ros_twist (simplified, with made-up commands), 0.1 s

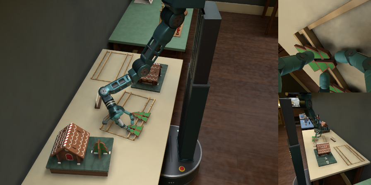R 316 315 35, -60 22 -77, 6 -95 -32, 40, tips 0 -28 152, 24 14 152, -25 14 152. Base. Camera 211 1376 1284, 3 -74 -68, -100 -4 0

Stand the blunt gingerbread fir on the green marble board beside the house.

twist: {linear: {x: -0.020, y: 0.008, z: -0.022}, angular: {x: 0.00, y: 0.00, z: 0.00}}
gripper: {position: 0.040}
thumb: {thumb_x: 0.000, thumb_y: 0.000, thumb_z: 0.000}
index: {index_x: 0.000, index_y: 0.000, index_z: 0.000}
middle: {middle_x: 0.000, middle_y: 0.000, middle_z: 0.000}
cmd_vel: {linear: {x: 0.000, y: 0.000}, angular: {z: 0.00}}
